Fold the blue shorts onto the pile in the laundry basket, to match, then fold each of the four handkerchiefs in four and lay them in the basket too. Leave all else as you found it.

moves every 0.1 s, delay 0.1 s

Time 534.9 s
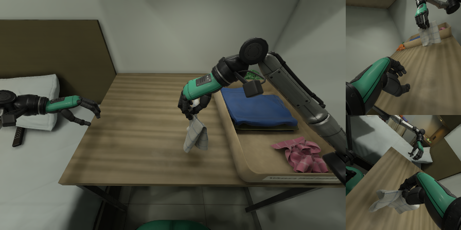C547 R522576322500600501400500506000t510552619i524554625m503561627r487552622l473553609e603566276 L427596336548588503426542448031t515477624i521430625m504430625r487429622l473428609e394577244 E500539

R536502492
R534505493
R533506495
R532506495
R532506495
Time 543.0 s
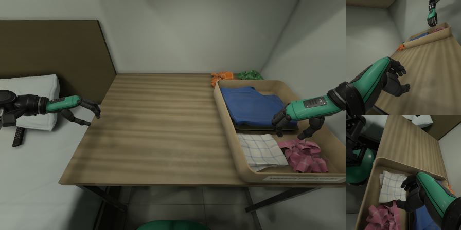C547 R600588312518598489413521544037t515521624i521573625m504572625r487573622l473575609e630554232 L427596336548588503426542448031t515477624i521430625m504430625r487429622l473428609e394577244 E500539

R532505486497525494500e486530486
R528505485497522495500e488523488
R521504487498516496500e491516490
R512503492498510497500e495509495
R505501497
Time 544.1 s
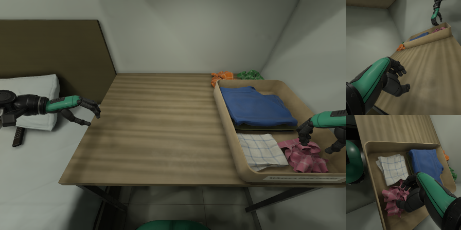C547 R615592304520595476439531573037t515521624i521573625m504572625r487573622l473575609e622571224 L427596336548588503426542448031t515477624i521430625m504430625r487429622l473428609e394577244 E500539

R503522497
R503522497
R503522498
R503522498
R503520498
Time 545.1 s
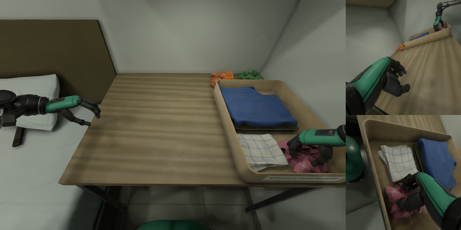C547 R617609302520595476439531573035t515522624i521572625m504572625r487573622l472575609e618576218 L427596336548588503426542448031t515477624i521430625m504430625r487429622l473428609e394577244 E500539

Rt500504500i500495500m500495500r500495500l500495500
hold
Rt500504500r500495500l500495500
Rt500504500i500495500m500495500r500494500l500494500
Rm500495500r500495500
Rt500504500i500495500m500495500r500494500l500494500
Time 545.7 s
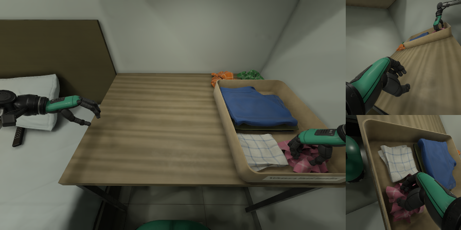C547 R617609302520595476439531573025t515526624i521566625m504567625r487567622l472568609e618576218 L427596336548588503426542448031t515477624i521430625m504430625r487429622l473428609e394577244 E500539

Rt500504500i500495500m500495500r500494500l500494500
Rt500504500i500495500m500495500r500494500l500494500
Rt500504500i500495500m500495500r500494500l501494500
Rt500504500i500495500m500495500r500494500l501494500
Rt500504500i500495500m500495500r500494500l500494500
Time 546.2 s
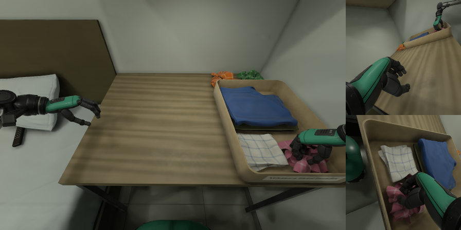C547 R617609302520595476439531573012t515532624i521559625m504559625r487557622l472559609e618576218 L427596336548588503426542448031t515477624i521430625m504430625r487429622l473428609e394577244 E500539

Rt500504500i500495500m500495500r500494500l500494500
Rt500504500i500494500m500495500r500494500l500494500
Rt500505500i500494500m500495500r500495500
Rt500505500i500493499m500495500
Rt500505500m500495500
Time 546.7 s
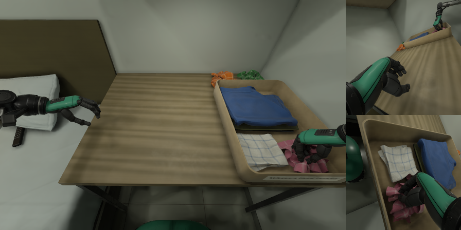C547 R617609302520595476439531573000t515537625i521552626m504551626r487548622l472550610e618576218 L427596336548588503426542448031t515477624i521430625m504430625r487429622l473428609e394577244 E500539

Rt500507499
Rt500509497i500495498m500497498
Rt502524491i499487495m501493496
Rt505537482i497480491m501489494
Rt506542478i496479489m501488493
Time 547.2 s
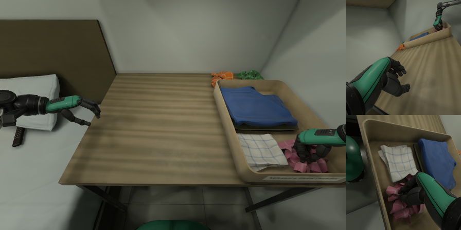C547 R617609302520595476439531573000t515538625i523548625m504549626r487547622l473549610e618576218 L427596336548588503426542448031t515477624i521430625m504430625r487429622l473428609e394577244 E500539

Ri495480490
hold
Ri496478489m500487493
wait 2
R500498500
R501488502502502502500
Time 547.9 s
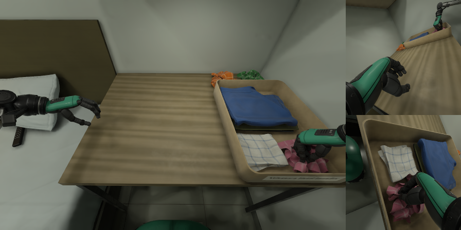C547 R617609302520595476439531573000t514540625i522549625m506549626r487547622l473549610e618576218 L427596336548588503426542448031t515477624i521430625m504430625r487429622l473428609e394577244 E500539

R502477504505504503500
R502472505506505504500
R502472505506505504500
R501471505506505504500
R501471505506505504500
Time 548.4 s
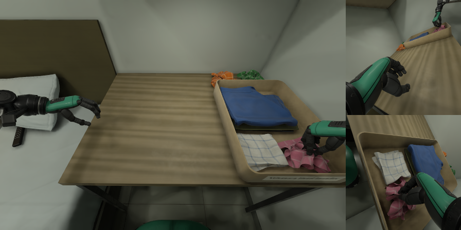C547 R618599304513598483442522579000t514539625i522548625m506549626r487547622l473549610e618576219 L427596336548588503426542448031t515477624i521430625m504430625r487429622l473428609e394577244 E500539

R502471504505504504500
R502472505505504504500
R502472505506505504500
R502473505506505504500
R501483503
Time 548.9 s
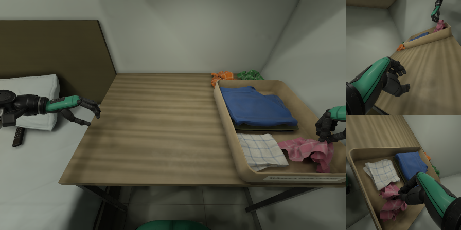C547 R619583307505600493448509585000t514539625i522548625m506549626r487547622l473549610e619576222 L427596336548588503426542448031t515477624i521430625m504430625r487429622l473428609e394577244 E500539

hold
hold
hold
hold
hold
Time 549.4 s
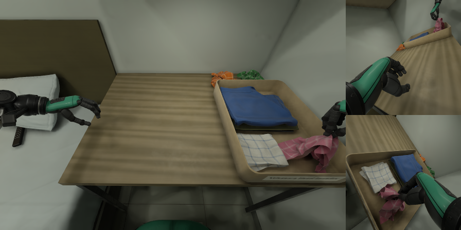C547 R619579308503600495450506586000t514539625i522548625m506549626r487547622l473549610e619575224 L427596336548588503426542448031t515477624i521430625m504430625r487429622l473428609e394577244 E500539

hold
hold
hold
hold
hold
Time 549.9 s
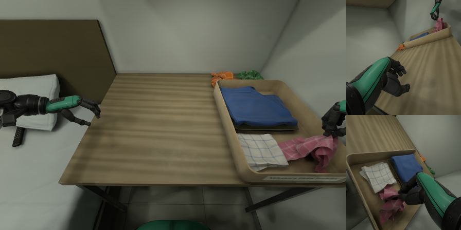C547 R619579308503600495450506586000t514539625i522548625m506549626r487547622l473549610e619575224 L427596336548588503426542448031t515477624i521430625m504430625r487429622l473428609e394577244 E500539

hold
hold
hold
hold
hold
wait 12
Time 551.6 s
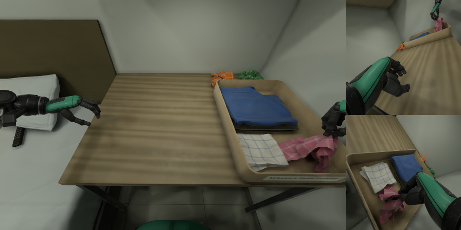C547 R619579308503600495450506586000t514539625i522548625m506549626r487547622l473549610e619575224 L427596336548588503426542448031t515477624i521430625m504430625r487429622l473428609e394577244 E500539

hold
hold
hold
hold
hold
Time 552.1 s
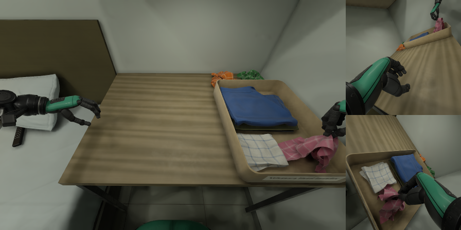C547 R619579308503600495450506586000t514539625i522548625m506549626r487547622l473549610e619575224 L427596336548588503426542448031t515477624i521430625m504430625r487429622l473428609e394577244 E500539

hold
hold
hold
hold
hold
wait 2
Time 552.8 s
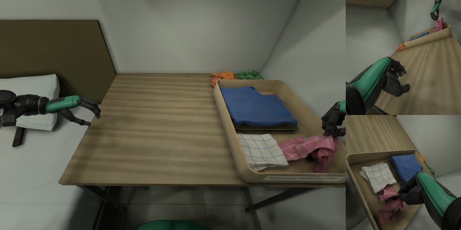C547 R619579308503600495450506586000t514539625i522548625m506549626r487547622l473549610e619575224 L427596336548588503426542448031t515477624i521430625m504430625r487429622l473428609e394577244 E500539

hold
hold
hold
hold
hold
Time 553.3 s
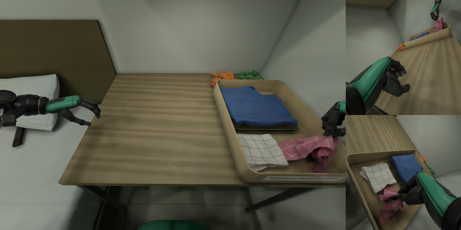C547 R619579308503600495450506586000t514539625i522548625m506549626r487547622l473549610e619575224 L427596336548588503426542448031t515477624i521430625m504430625r487429622l473428609e394577244 E500539

R501488503503502502500
R503477506505503503500
R504472508506503503500
R503473508506504503500
R503473508506504503500
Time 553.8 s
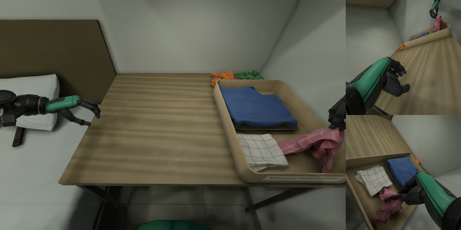C547 R620572311500600501453499588000t514539625i522548625m506549626r487547622l473549610e620574226 L427596336548588503426542448031t515477624i521430625m504430625r487429622l473428609e394577244 E500539

R503473507506504503500
R504473507506503503500
R503473508506503503500
R500474509506503502500
R497474509506502502500
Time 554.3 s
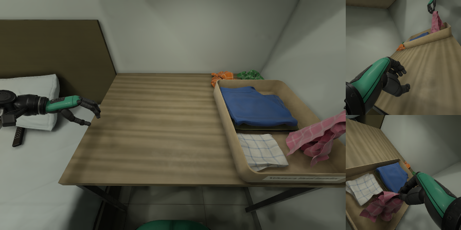C547 R621557315494599512459487590000t514539625i522548625m506549626r487547622l473549610e623570231 L427596336548588503426542448031t515477624i521430625m504430625r487429622l473428609e394577244 E500539

R495473509506501502500
R495473509505501503500
R496474509505501503500
R496474509506501502500
R496474509506502502500
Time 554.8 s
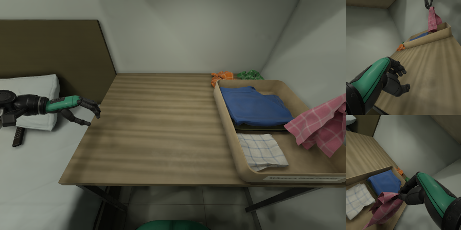C547 R619543320491597521462477590000t514539625i522548625m506549626r487547622l473549610e626563235 L427596336548588503426542448031t515477624i521430625m504430625r487429622l473428609e394577244 E500539

R496475508506501502500
R497484505504501502500
hold
R500500501
hold
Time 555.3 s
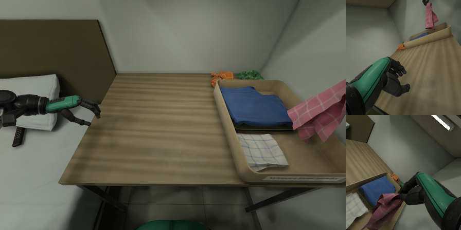C547 R617534324488595529465469588000t514539625i522548625m506549626r487547622l473549610e628559237 L427596336548588503426542448031t515477624i521430625m504430625r487429622l473428609e394577244 E500539

hold
hold
hold
hold
hold
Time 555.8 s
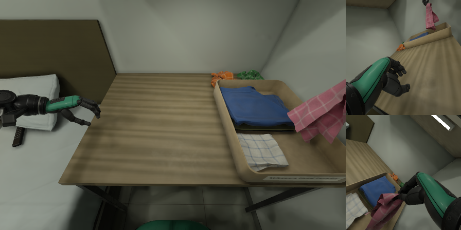C547 R617534324488595529465469588000t514539625i522548625m506549626r487547622l473549610e628559237 L427596336548588503426542448031t515477624i521430625m504430625r487429622l473428609e394577244 E500539

hold
hold
hold
hold
hold
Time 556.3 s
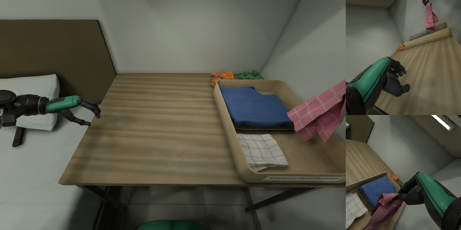C547 R617534324488595529465469588000t514539625i522548625m506549626r487547622l473549610e628559237 L427596336548588503426542448031t515477624i521430625m504430625r487429622l473428609e394577244 E500539

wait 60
R498499501 L500499500499500500500i500499500m500499500l500499500
R488495506501498503500 L503495501496497498500
R477491512502497505500 L506491503492494496500t500501500r500499500
R471490516502497506500 L507489504490493495500
R470490517502496507500 L507488504489492494500i500499500m500499500l500499500
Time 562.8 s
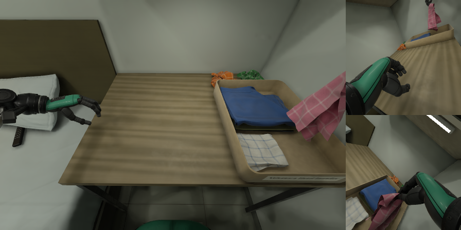C547 R612532327484594530464467587000t514539625i522548625m506549626r487547622l473549610e628557238 L428594337550586499429541442032t515477624i521430625m504429625r487429622l473427609e394576244 E500539

R470490516503496507500 L506488504489492494500
R470490516503497508500 L507489503489492495500t500501500i500499500m500499500r500499500l500499500
R470490516503497508500 L507489503490493495500
R470490516503496507500 L507489503490493494500t501502500i500499500m500499500r500499500l500499500
R470489516503496507500 L507489504490492494500
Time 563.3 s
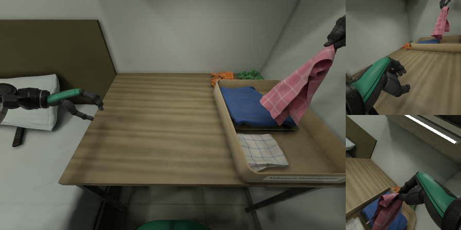C547 R596527336471590531463459583000t514539625i522548625m506549626r487547622l473549610e630551242 L432588338560580490442534426034t514478624i521428625m504428625r487428622l473426609e394575245 E500539

R470490516503497507500 L507489503490492494500
R467492511503498505500 L508490503491492493500
R463494506502498502500 L509490502493491492500
R461495504502498500500 L509490502494491491500
R460495503502498499500 L509491502495491491500
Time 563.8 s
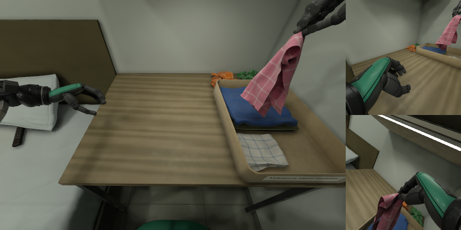C547 R578522342462587533462453580000t514539625i522548625m506549626r487547622l473549610e629546248 L437582340571569487458527413036t515479624i521428625m504428625r487427622l473425609e393575245 E500539

R460496503502498499500 L509491502495491490500
R461496504 L509491502495490490500
R461496504502499500500 L509490502494490491500
R461495503502498499500 L510490501494491491500
R461496503502498499500 L510491501495491491500
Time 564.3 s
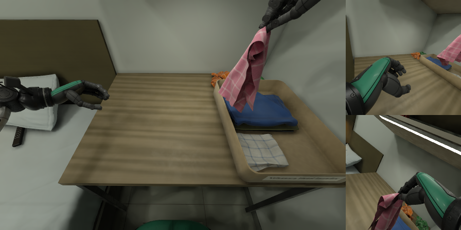C547 R557520344463587534458452577000t514539625i522548625m506549626r487547622l473549610e624547260 L442577341583555494478523405036t515479624i521428625m504428625r487427622l473425609e394578240 E500539

R461496503502498499500 L510491502495491491500e499501490
R461496503 L510491502494491490500
R461495503501498499500 L510490501494491490500
R461496503502498499500 L510490501495491491500
R461496504 L510491501495491491500
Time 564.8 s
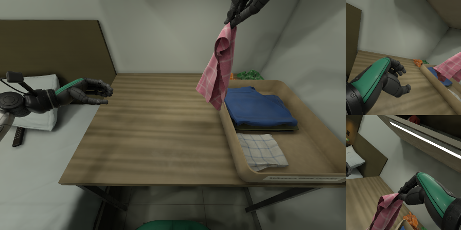C547 R536518346464587534454452575000t514539625i522548625m506549626r487547622l473549610e614547274 L448571343592540504497515401036t515479624i521428625m504428625r487427622l473425609e394579236 E500539

R461496503502498500500 L510491501494490491500
R461495503502498499500 L510491501494490491500
R461495503 L510491501494491491500
R463496503501499499500e478491518 L509491501495492491500
R477498502 L506494501497494494500
